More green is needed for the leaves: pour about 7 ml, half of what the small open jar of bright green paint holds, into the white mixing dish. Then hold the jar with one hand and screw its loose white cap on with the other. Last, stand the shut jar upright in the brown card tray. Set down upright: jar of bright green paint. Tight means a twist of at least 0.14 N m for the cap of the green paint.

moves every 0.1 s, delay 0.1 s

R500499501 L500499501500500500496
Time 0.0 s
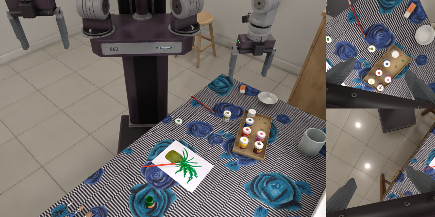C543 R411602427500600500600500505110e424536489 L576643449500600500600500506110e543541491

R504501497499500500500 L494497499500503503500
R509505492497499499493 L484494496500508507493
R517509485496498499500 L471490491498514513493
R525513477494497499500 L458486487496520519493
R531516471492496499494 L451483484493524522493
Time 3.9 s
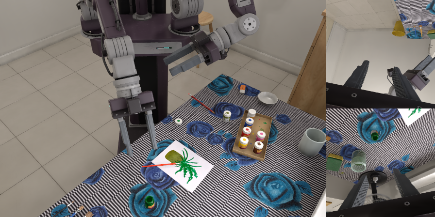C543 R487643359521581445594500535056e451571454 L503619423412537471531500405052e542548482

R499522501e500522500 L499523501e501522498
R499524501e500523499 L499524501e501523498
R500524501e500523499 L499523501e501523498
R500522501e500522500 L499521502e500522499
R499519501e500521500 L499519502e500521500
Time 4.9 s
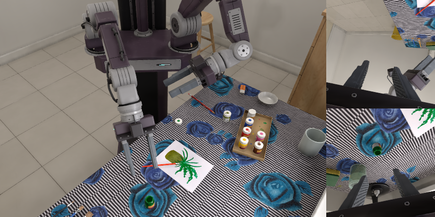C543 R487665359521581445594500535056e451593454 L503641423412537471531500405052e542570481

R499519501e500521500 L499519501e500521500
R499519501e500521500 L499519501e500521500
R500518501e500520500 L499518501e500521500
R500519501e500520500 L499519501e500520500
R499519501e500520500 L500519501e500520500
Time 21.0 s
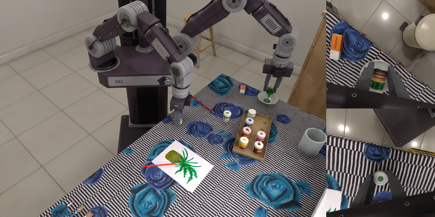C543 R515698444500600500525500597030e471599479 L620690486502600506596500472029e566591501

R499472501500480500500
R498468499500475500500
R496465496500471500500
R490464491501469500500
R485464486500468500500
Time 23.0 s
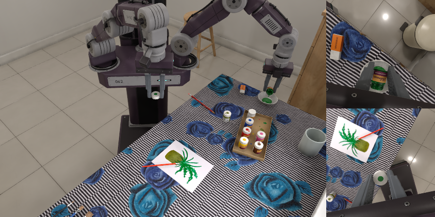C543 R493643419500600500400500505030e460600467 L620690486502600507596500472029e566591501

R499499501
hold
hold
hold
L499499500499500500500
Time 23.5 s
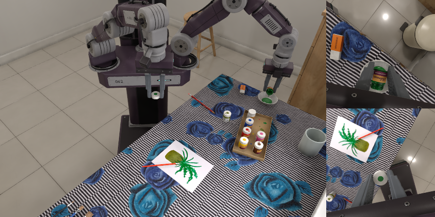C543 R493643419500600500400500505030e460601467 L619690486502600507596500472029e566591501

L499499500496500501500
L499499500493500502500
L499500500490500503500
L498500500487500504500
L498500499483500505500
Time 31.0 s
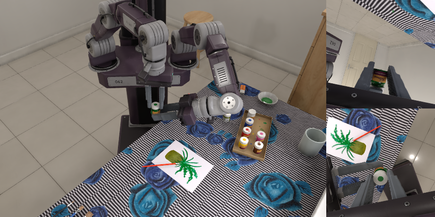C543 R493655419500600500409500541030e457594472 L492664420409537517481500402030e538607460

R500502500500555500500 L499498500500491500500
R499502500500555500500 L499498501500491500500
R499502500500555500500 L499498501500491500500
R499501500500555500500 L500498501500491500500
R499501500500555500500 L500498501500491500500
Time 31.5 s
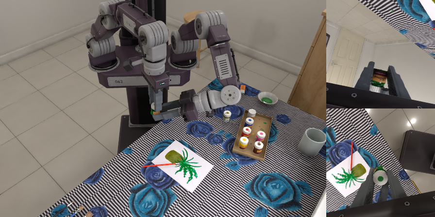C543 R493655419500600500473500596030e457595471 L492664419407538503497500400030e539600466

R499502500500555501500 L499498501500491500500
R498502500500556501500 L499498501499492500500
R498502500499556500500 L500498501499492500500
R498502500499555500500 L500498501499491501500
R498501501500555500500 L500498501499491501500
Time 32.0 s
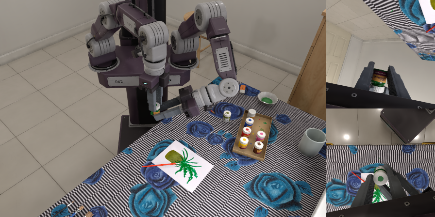C543 R493656419500600500565501576030e457594472 L492664419408538488514501401030e539594471

R498501501500555500500 L500498501499491500500
R498501500500555500500 L500498501499491500500
R498501501500555500500 L500498501499491500500
R498501501500555500500 L500498501500491500500
R499501501500555500500 L500498501500491500500
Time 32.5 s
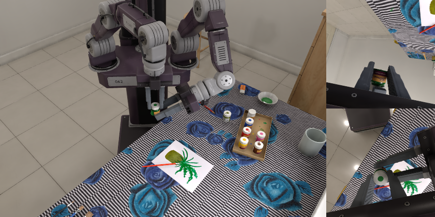C543 R493656419500600500599500490030e457594472 L492664419412538472530501405030e538589476

R499501501500555500500 L500498500499491500500
R499502501500556500500 L500498500499491500500
R499502501500556500500 L500498500500491501500
R499501501500555500500 L500498501500491501500
R499501502500555501500 L500498501500491500500
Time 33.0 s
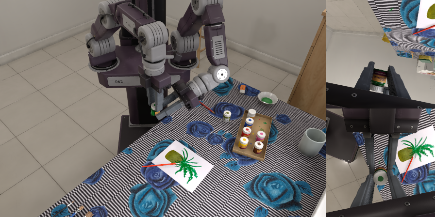C543 R493656419500600500547500412030e457594472 L492664419418538458546501411030e536586481

R499501502500555501500 L499498500499491500500
R499501502500555500500 L499498500499491500500
R499502501500555500500 L500498500500491500500
R500501502500553500500 L500498501500491500500
R500501501500544500500 L500498501500493500500
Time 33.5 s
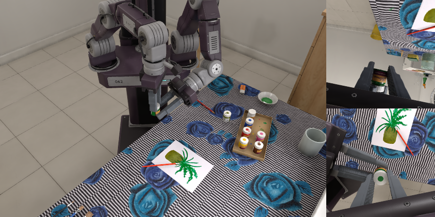C543 R493656419500600500455500411030e457594472 L492664419425538445559501419030e533583486

R500501501500532500500 L500499501500495500500
R499501501500518500500 L500499500500496500504
hold
hold
hold
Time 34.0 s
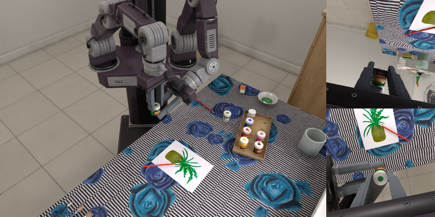C543 R493656420500600500433500426030e457594472 L492664419428538442563501422030e532582487

hold
hold
hold
hold
L500498501
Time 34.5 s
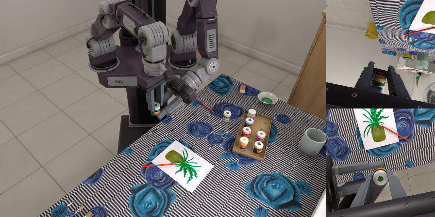C543 R493656420500600500433500426030e457594472 L492664419428538442563501422030e532582487

hold
hold
L500498501499499500511
hold
hold
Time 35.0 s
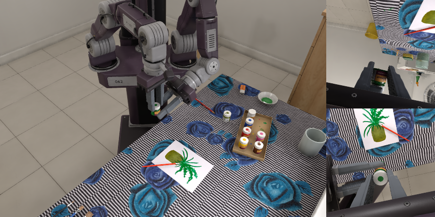C543 R493656420500600500432500427030e457594472 L492664419428538442563500422041e532582487

R499500500500502500500 L500499501
L499497500501499500500
L499493500502498498500
L498487500503496497500
L498483500503495496500
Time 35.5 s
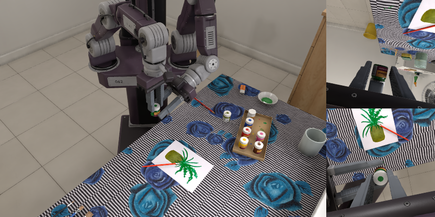C543 R493657419500600500431500428030e457594472 L492661418431541440566501424041e530579492

L498482499504494495500
L498482499504495495500
L498486499503496497493
L499493500
R500499501
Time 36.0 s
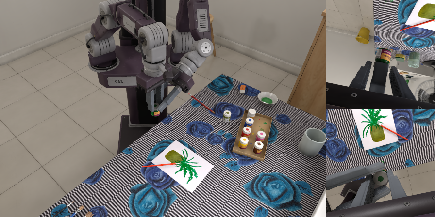C543 R493656419500600500431500428030e457594471 L491654418438548438571501430034e525575503

L500499501499500500493
hold
L499499500500500499493
hold
hold
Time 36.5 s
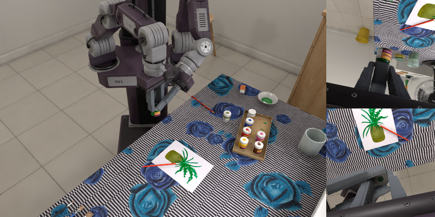C543 R493656419500600500431500428030e457594472 L491654418438549438571501430029e525575504

hold
hold
R499499502500500500511
hold
hold
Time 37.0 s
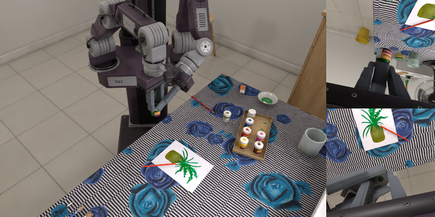C543 R493656419500600500431500428041e457594472 L491654418439549438571500430029e525575504

hold
R499496501
R499491501
R499485501 L500505501
R499479501 L500514501
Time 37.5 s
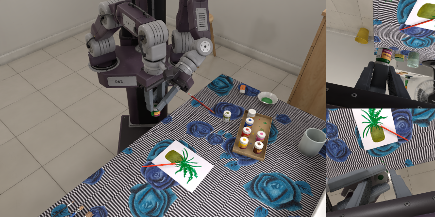C543 R493652420500600500431500428041e457595471 L491656418439549438571500430029e525575503

R500478501 L505523502
R500481501 L515529502500499500500
R500487501 L530525503500497500500
R499493501 L545515504500496500500
L554507505500496500500
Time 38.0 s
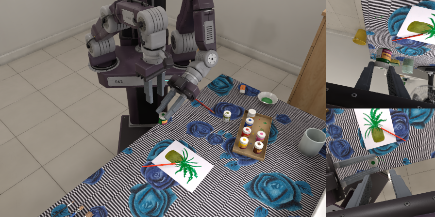C543 R493645419500600500431500428041e459597469 L503667419440548436573501432029e532579493

L556505505500495500500
L556504504500495499500
L556504504500495499500
L556504504501495499500
L556504504501495500500
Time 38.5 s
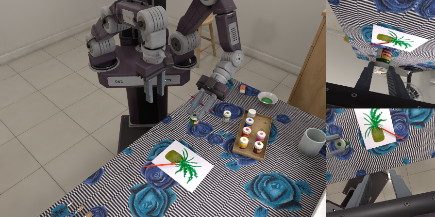C543 R493645420500600500431500428041e459597469 L533669421445548431579501438029e546583493

L556504506500494500500
L556504509500493499500
L556504512500493499500
L555504513500492499500
L555504514500491499500
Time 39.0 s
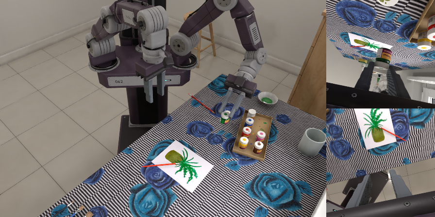C543 R493645420500600500431500428041e458597469 L565672427455548425586501449029e560589497

L555504514501491499500
L556504515501491499500
L556504515500492499500
L553503514500492500500
L547503512500492500500
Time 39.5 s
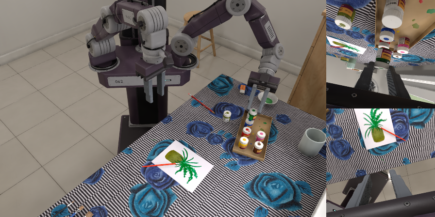C543 R493645420500600500431500428041e458597469 L591675434464548420592501460029e572597503

L537502509500493499500
L526500506500495499500
L516499504
hold
hold
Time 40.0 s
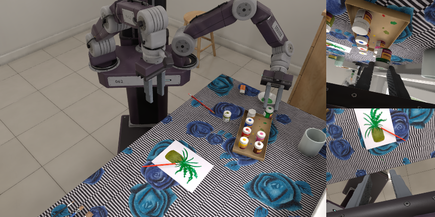C543 R493645420500600500431500428041e458597469 L603676438470548418594501466029e577601505

hold
hold
hold
hold
hold
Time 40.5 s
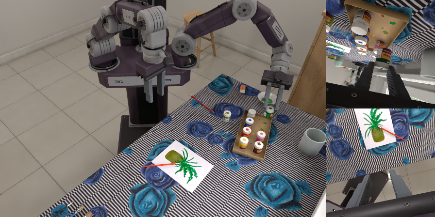C543 R493645420500600500431500428041e458597469 L603676438470548418594500466029e576601505

L497506503500499500500
L496513505501498499500
L497520504
L498523502
L499523501
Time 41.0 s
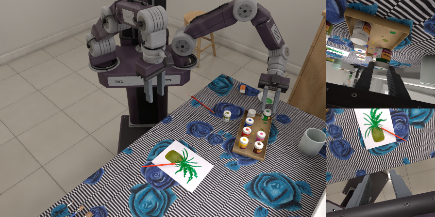C543 R493645420500600500431500428041e458597469 L602683439472549417595500468029e579603505

L500519500
L500513500500499500500
L499507501
hold
hold
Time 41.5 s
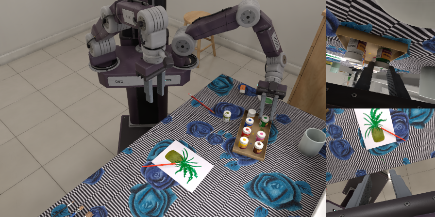C543 R493645420500600500431500428041e458597469 L602690439473549417595500469029e581607505

hold
R500500501 L499500501500501500512
hold
hold
hold
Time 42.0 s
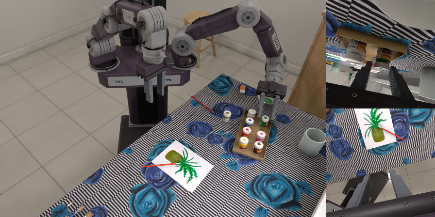C543 R493645420500600500431500428041e459597469 L602690439472548417595500468041e582608505

hold
L499492502
L500483503
L501473505
L502467508500500500509
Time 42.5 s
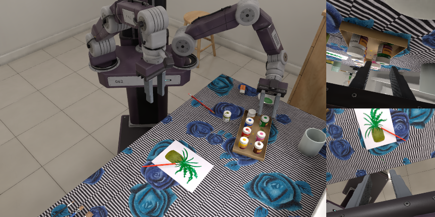C543 R493645420500600500431500428041e458597469 L603684440472549417595500468041e579604506

L503465514
L505466518500500500512
R499499501 L505472517
L504480514
L502489508
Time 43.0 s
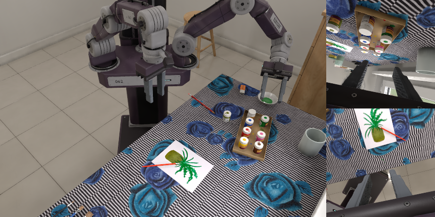C543 R493645420500600500431500428041e459597469 L605669448472549417595500468056e574597511

hold
hold
hold
hold
hold
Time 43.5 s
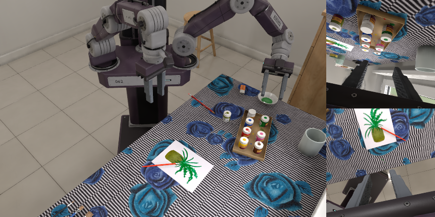C543 R493645420500600500431500428041e458597469 L605668448472549417595500468056e574596511

hold
hold
hold
hold
hold
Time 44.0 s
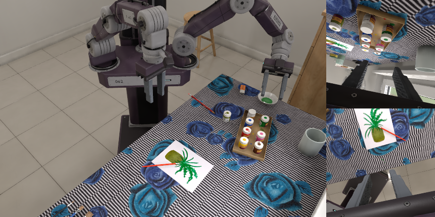C543 R493645420500600500431500428041e458597469 L605668448472549417595500468056e574596511

hold
hold
hold
hold
hold
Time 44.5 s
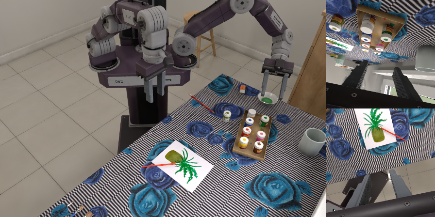C543 R493645420500600500431500428041e458597469 L605668448472549417595500468056e574596511

done
